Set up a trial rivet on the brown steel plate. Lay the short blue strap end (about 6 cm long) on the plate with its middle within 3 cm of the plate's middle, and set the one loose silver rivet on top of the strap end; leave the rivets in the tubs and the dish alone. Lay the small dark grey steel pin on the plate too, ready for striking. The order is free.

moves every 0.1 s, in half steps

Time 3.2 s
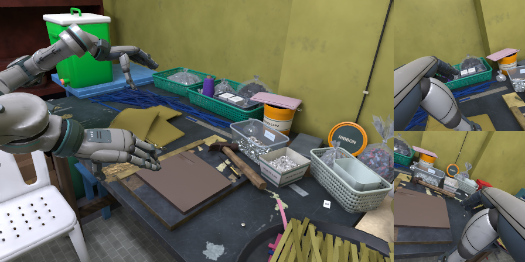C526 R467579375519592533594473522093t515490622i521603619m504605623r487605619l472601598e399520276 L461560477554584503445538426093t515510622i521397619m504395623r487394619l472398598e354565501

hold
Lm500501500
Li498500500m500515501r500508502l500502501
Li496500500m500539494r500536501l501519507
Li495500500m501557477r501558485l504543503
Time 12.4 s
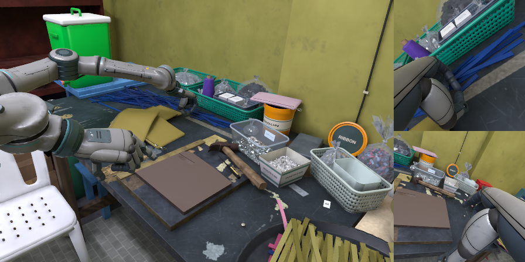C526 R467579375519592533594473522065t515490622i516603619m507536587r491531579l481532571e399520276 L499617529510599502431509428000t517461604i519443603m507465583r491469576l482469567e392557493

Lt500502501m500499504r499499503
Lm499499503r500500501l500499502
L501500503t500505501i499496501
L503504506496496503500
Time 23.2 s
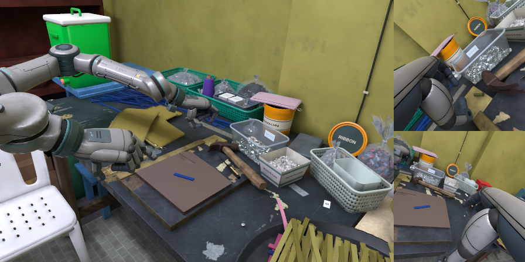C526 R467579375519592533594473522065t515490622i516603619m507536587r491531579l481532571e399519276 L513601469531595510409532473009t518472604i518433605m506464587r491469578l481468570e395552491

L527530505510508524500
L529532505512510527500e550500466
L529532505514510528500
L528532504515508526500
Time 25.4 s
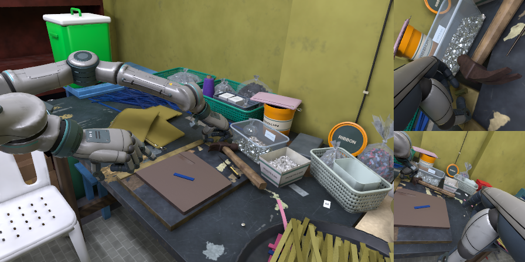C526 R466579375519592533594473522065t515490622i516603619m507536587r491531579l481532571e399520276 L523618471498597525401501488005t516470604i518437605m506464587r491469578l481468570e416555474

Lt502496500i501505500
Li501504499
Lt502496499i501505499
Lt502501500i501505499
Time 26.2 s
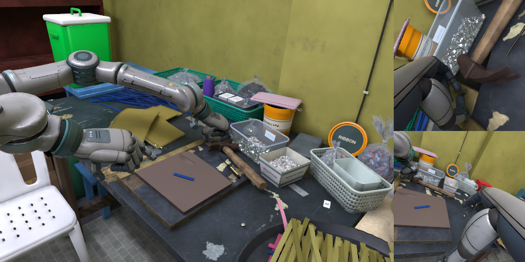C526 R466579375519592533594473522065t515490622i516603619m507536587r491531579l481532571e399520276 L523619471498597525401501488000t516467604i520446603m506464586r491468578l482468570e416555474

Lt502495499i500502499r500501496l502501496
Lt501496499i500502499m500502496r500501496l502501496
Li501503498m500502496r500501496l501501496
Lm500502496r500501496l501500497
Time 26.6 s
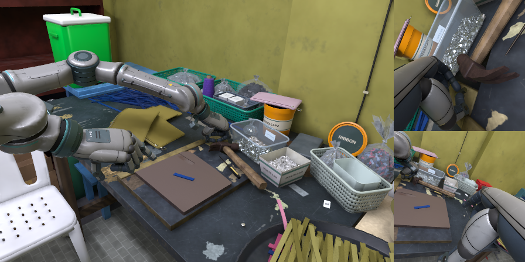C526 R466579375519592533594473522065t515490622i516603619m507536587r491531579l481532571e399520276 L523619471499597526401502488000t517464604i520446602m506467581r491470573l483469564e416555474

L501504503m500501496r500501496l501500497
L501494503i500503499r500501496
L501486503
L498478499i500503498m501500498r500500497
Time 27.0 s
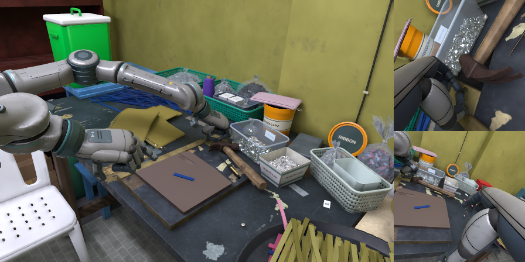C526 R467579375519592533594473522065t515490622i516603619m507536587r491531579l481532571e399520276 L523617472498597526401502488000t517463604i520446602m506467578r492471570l483469561e415554474

L495470497498500495500m501500498e488494514
L492468498498500492500r500500497
L491468500498500492500
L494470499498502492500
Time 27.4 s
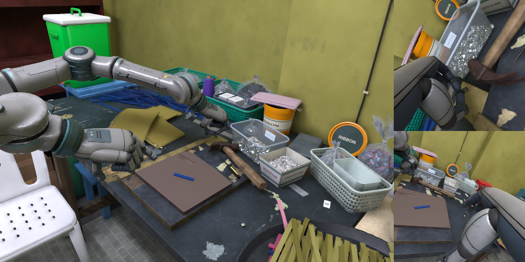C526 R467579375519592533594473522065t515490622i516603619m507536587r491531579l481532571e399519276 L522610471504597524401507488000t518463604i520446602m507467576r492471569l483469561e412552478

L496480498
hold
hold
hold
R504504497500502500500t500512500i499489503 L485498482494500494500
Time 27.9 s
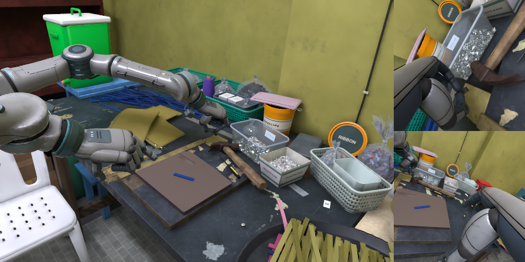C526 R467579375519592533594473522065t515490622i516603619m507536587r491531579l481532571e399519276 L521608471505597524401508489000t518463604i520446602m507467576r492471569l483469561e411551479

R508508493498504499500 L468494462489502487500
R512510491498506499500t500511500i499490503 L449490443485502482500
R514512492498506499500t500508496i500491496 L438488430482502479500e441508545
R515516490498506499500t500511487i500488486 L435494423482502479500
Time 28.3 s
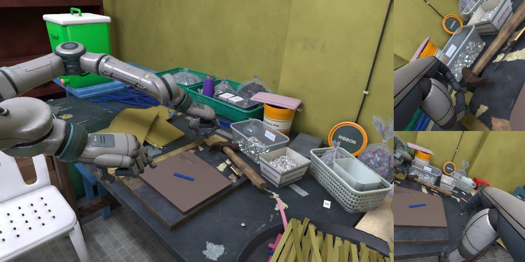C526 R469581373520593532594473519044t515504621i515590622m507536587r491531579l481532571e400520277 L512606459518597513403519488000t518463604i520446602m507467576r492471569l483469561e401551487

R518518487496508500500t500510487i501489484 L434500421485502485500
R522518485496510500500t501509489i502491488 L439504424500500504500
R525520484496510498500t502512493i502490495 L444510426514498521500
R527522483496510498500t500503499i500498500m500500499r500500499l501500499 L448516428520498529500
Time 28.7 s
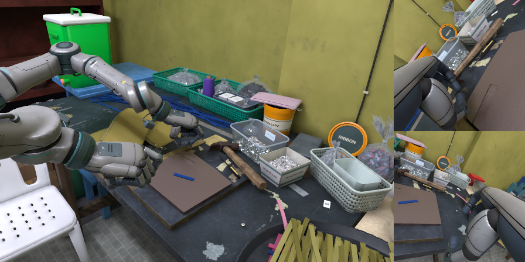C526 R474585370523593527595473513023t516518607i517576606m507536587r491531579l481532571e402519279 L498607443518598512403519488000t518463604i520446602m507467576r492471569l483469561e398550489

R528524481496512498500t501513496i502488495m500499496r500499496l501500497 L450520434520498529500
R527524480496512498500t500503498i500497499m499500500r500500499l501500500 L462514452516498525500e540480465
R526524482496512498500m500500501 L474512468515498519500e532486470
R527524483496512500500t500500499i500498500m500500501 L485516481508498511500e522496480
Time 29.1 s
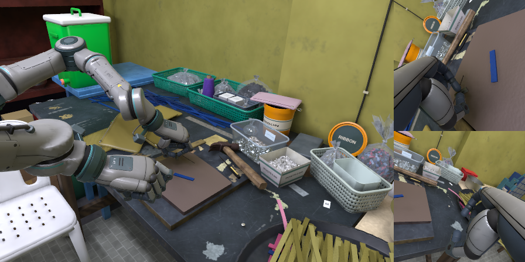C526 R479590366526594523596472507012t517525604i518569604m506536586r491531577l482532570e406520281 L489610433502597524401505488000t518463604i520446602m507467576r492471569l483469561e406545482

R527524483496512500500t501509497i502489495m500499497r500499497l501500497 L489524487
R527522483496512498500t501500500i500501501m500500501r500500501l500501501 L494526494
R526524482496510498500t500498501i499505502m500501501r500500501 L496522498t500498499i500502500
R526524482495510497500t500495501m500501502 Lt500501500i499498501m499499502r500499501l500500502
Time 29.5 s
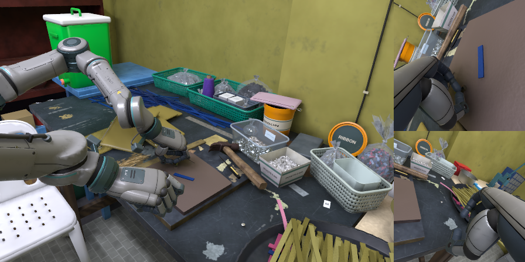C526 R486596361528594518596471498010t517527604i518568605m506536586r491531578l481532570e410520284 L487615431499597526401502487000t518462603i520449600m507467576r492471569l483469561e408546480

R526524482495512497500 L501504498t500505501i498491504m499500505r500498504
R525520484496512498500l501500500 Lt500508503i498486505m499497510r499498506l499499508
R524520486497510501500 Lt500507501i498486504
R523518487497508501500 L501504503i498487504m500497505
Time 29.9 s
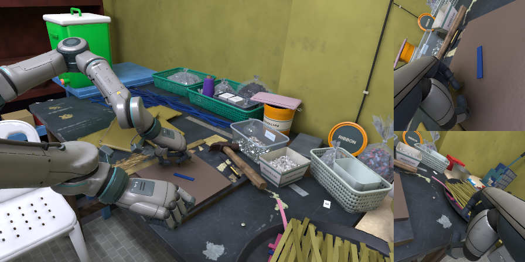C526 R491600358531594513595470492014t517524604i517570605m506536587r491531578l482532571e413521288 L487615430499597526401502488000t517468605i519442602m506466584r491469574l482469566e408546480

R520516488496506498500 Lt500501499i498489503r500500502
R516514491496506498500 L501504503i498491503l500499502
R514512492498506499500 Lr500500502l500499502
R513510493498506499500 Li499496503
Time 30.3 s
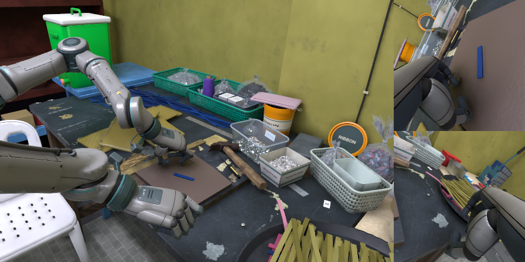C526 R495603355532594509594469488014t517524604i517570605m506536587r491531578l482532570e416522290 L487615431499597526401502488008t517470604i517431605m506464587r491469577l481468569e408546480

R510508494
Li500502500l501500501
Li501505498
hold
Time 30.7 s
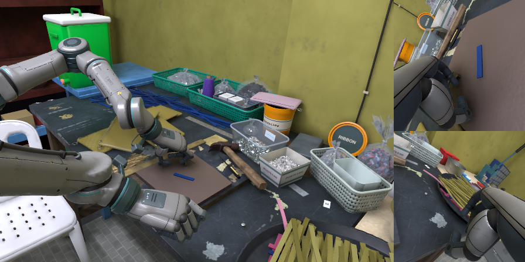C526 R496604354532594508594469486014t517524604i517570605m506536587r491531578l482532570e417522290 L487615431499597526401502488008t517470604i517430606m506464587r491468578l482468570e408546480

R500500500
R504500502 L502496501i500502500
R519502511 L502476501
R539502521 L498452504
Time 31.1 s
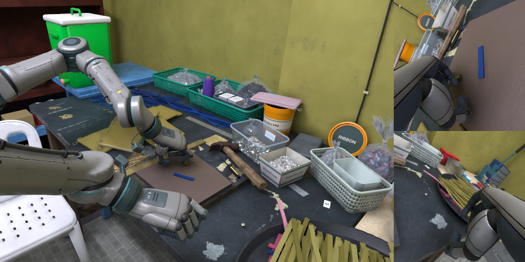C526 R498604355532594508594469486014t517524604i517570605m506536587r491531578l482532570e418522292 L487613431499597526401502488006t517470604i518434605m506464587r491468579l482468570e407545480

R560504533501498498500e535520533 L492432519e474482515
R574504540502496496500e540528540 L484424537498500499500e457488529
R580504541500496496500e540528544 L477436551495502488500e434506550
R576502541500496496500 L470452563491504475500
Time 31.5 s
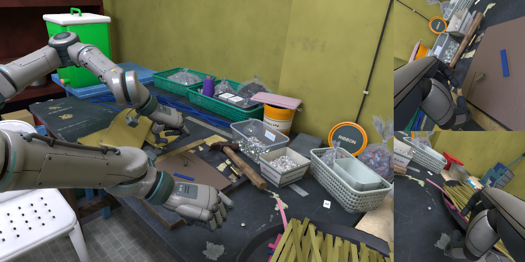C526 R513605363533594510594468488014t517524604i517570605m506536587r491531578l482532570e426527300 L484598438503597524401506488006t517470604i518435605m506464587r491468579l482468570e398543487

R559502534 L462460577489504469500
R542500523501498498500 L458458586488502471500
R521500511501498498500 L458458586489502474500
L462462577491504475500
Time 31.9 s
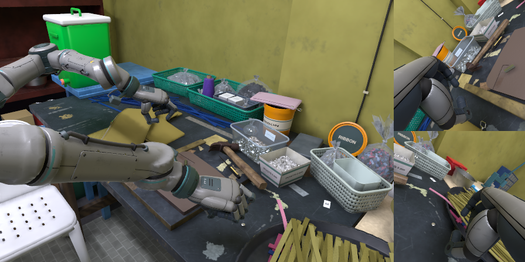C526 R523606369534593510594467490014t517524604i517570605m506536587r491531578l482532570e430531307 L477589455525596516404527489006t517470604i518435605m506464587r491468579l482468570e372555500

R501500498 L471470562493502480500
L480480546496500486500
L491490525499500493500
L498498508
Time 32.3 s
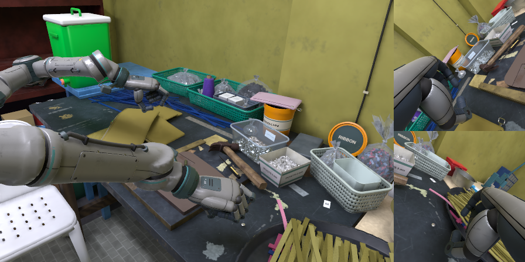C526 R523605368535593511594466490014t517524604i517570605m506536587r491531578l482532570e430531307 L472584465536593512408537489006t517470604i518435605m506464587r491468579l482468570e358565501

hold
hold
R505508503497498505500
R511518508495498513500
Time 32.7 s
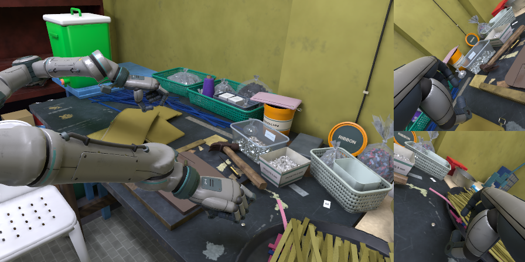C526 R523606368533594510594468491014t517524604i517570605m506536587r491531578l482532570e431531307 L472584465536593512408537489006t517470604i518435605m506464587r491468579l482468570e358565501

R517526514493496521500
R523532517491496525500
R524536518491496529500
R524536518491494529500
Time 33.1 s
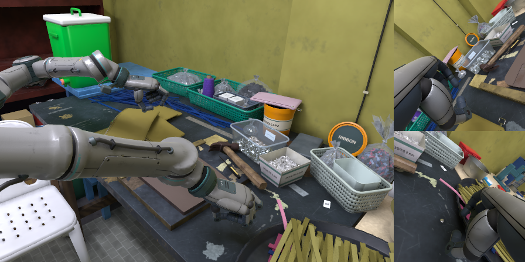C526 R527613372515599505599485494014t517524604i517570605m506536587r491531578l482532570e435537316 L472584465536593512408537489006t517470604i518435605m506464587r491468579l482468570e358565501

R521530516492494527500
R516524513493496521500
R510520510494496515500
R507522508
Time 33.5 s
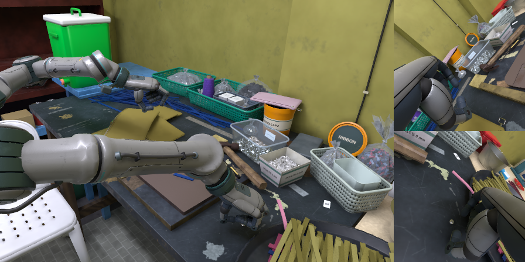C526 R530619375498600500600502498014t517524604i517570605m506536587r491531578l482532570e438546324 L472584465536593512408537489006t517470604i518435605m506464587r491468579l482468570e358565501

R504524505498498504500
R502526501
R501524498
R500518500
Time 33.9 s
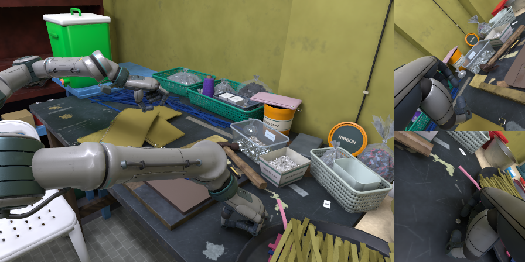C526 R531623375496600500600504499014t517524604i517570605m506536587r491531578l482532570e439550326 L472584465536593512408537489006t517470604i518435605m506464587r491468579l482468570e358565501

R498518499
L502502501
Ri500502502
Ri499503503
R497514501
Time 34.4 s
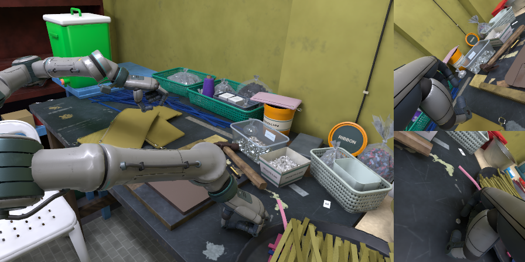C526 R531624375498600500600502499013t517524604i518569603m506536587r491531578l482532570e439550326 L472584465536593512408537489006t517470604i518435605m506464587r491468579l482468570e358565501

R497508501i499504504
R497502501
R495500502
R494500503i499504503
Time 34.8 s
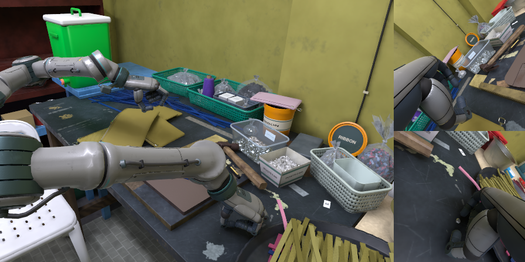C526 R530623375497600500600503499014t517524604i517571606m506536587r491531578l482532570e439549326 L472584465536593512408537489006t517470604i518435605m506464587r491468579l482468570e358565501

R493502505
R492506507
R493510505i500501500
R496514503
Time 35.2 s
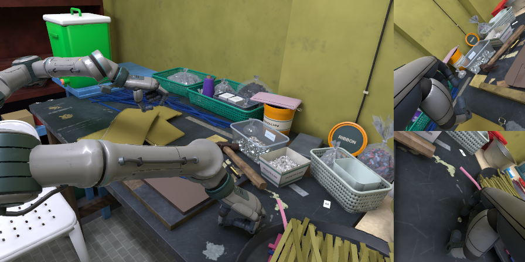C526 R529623376497600500600503499016t517524604i516574607m506536587r491531578l482532570e439548326 L472584465536593512408537489006t517470604i518435605m506464587r491468579l482468570e358565501

R499516502i500499499
Ri500498500
R496512503t500505500i501495500
hold
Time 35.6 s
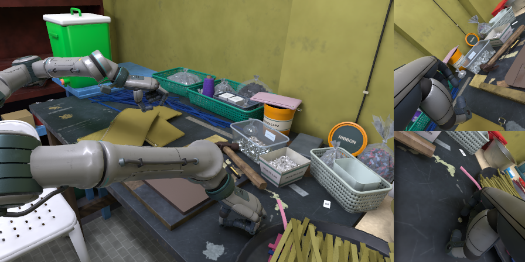C526 R529623376498600500600502499012t517527604i517571605m506536587r491531578l482532570e439549326 L472584465536593512408537489006t517470604i518435605m506464587r491468579l482468570e358565501

Ri501495500
Ri500495500
hold
Rt500497500i501496500
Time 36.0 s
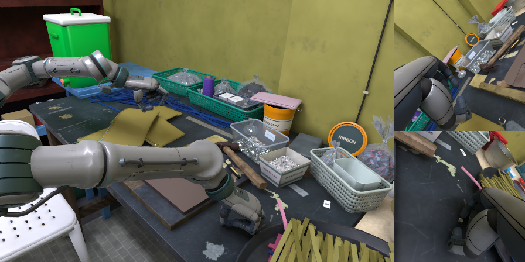C526 R529623376497600500600503499007t517529604i518567605m506536587r491531578l482532570e439549326 L472584465536593512408537489006t517470604i518435605m506464587r491468579l482468570e358565501

Rt500498500i500499500
Rt500502499i500497499m500499498r500499497l501500498
Rt500504499i500497499m500498496r500499496l501499496
Rm500498496r500499496l502499496
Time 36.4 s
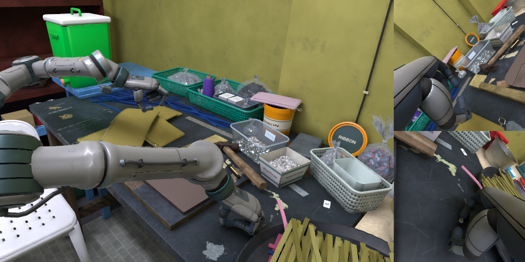C526 R529624376497600500600503499005t517530603i518564603m506535585r492531576l482532568e439549326 L472584465536593512408537489006t517470604i518435605m506464587r491468579l482468570e358565501

Rt500503499i500497500m500498496r500499496l502499496
Rm500498496r500499496l501499496
Rt500502500i500498501m500499496r500499496l501499496
Rt500502500i500498500m500499496r500499496l501500497
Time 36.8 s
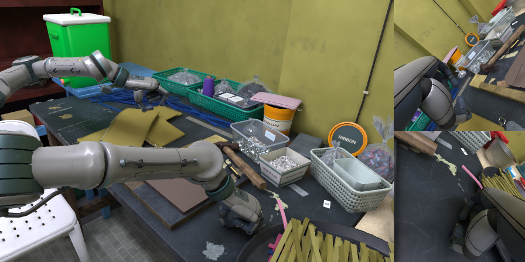C526 R529624376497600500600503499000t517533602i519560602m507533579r492529572l483530562e439549326 L472584465536593512408537489006t517470604i518435605m506464587r491468579l482468570e358565501

Rt500499502i499503503m500503505r499502505l499502507
Ri499504503r499502507
Ri499505504
Rm500501503
Ri499505503m500501502l500500502
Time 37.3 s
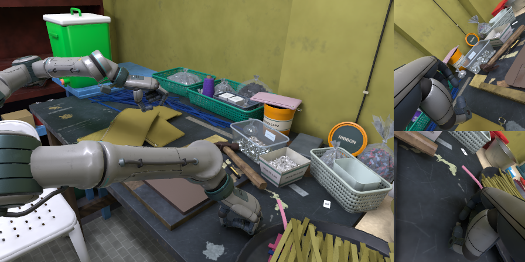C526 R529624376497600500600503499001t517532604i519561604m507536585r491531579l482532570e439549326 L472584465536593512408537489006t517470604i518435605m506464587r491468579l482468570e358565501

Ri499506503m500501502
R500502500
R500498500i498506504
R498498499i499505503
hold
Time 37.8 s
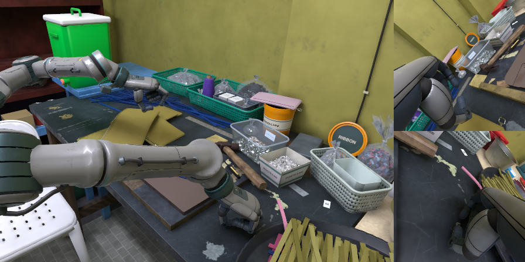C526 R529623377497600500600503499003t517532604i518564605m507537586r491531579l482532570e439548326 L472584465536593512408537489006t517470604i518435605m506464587r491468579l482468570e358565501

R498504499
R498506499
R498510499
Ri499501501
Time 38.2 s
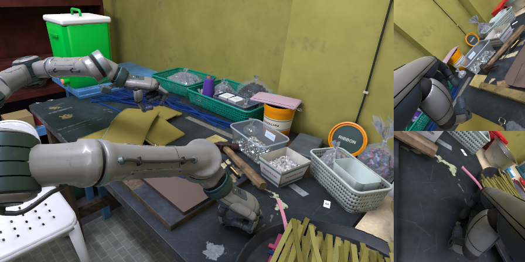C526 R528623376497600500600503499004t517532604i518565606m507537586r491531579l482532570e439548325 L472584465536593512408537489006t517470604i518435605m506464587r491468579l482468570e358565501

Ri499500501
Rt500505500i500496500
Ri501495499
Ri501495499
R498508499i501495499
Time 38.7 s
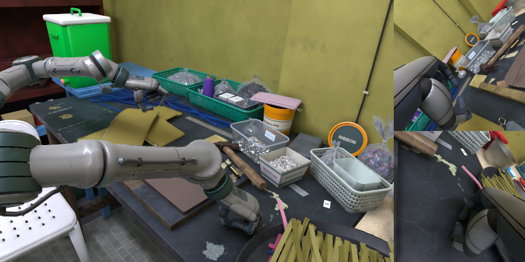C526 R528624376497600500600503499000t517537604i519561604m507537586r491531579l482532570e439548325 L472584465536593512408537489006t517470604i518435605m506464587r491468579l482468570e358565501

Ri501495499
Ri500496499
Rt500502499i500496499
Rt500503500i500496499
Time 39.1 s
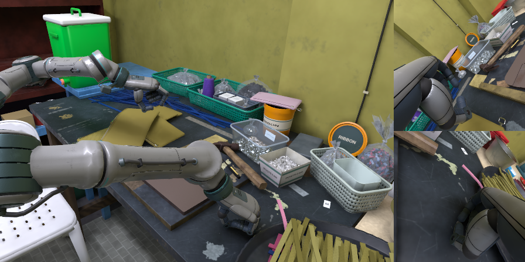C526 R528624376497600500600503499000t517538604i519555603m507537586r491531579l482532570e439548325 L472584465536593512408537489006t517470604i518435605m506464587r491468579l482468570e358565501

Rt500503500
Rt500500499i500499499m500499500r500500498l501500500
Rt501502498i501497498m500498496r501499496l501500497
Rl502499496
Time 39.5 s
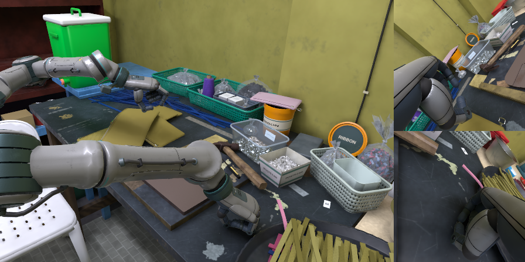C526 R528624376496600500600504499000t517538603i520555602m507536586r491531578l482532569e439548325 L472584465536593512408537489006t517470604i518435605m506464587r491468579l482468570e358565501

Rt501504498i501496498m500498496r500499496l502499496
R499494502m500498496r500499496l501499496
R499486502m500498496r500499496l501499496
R500478500m500499496r500499496
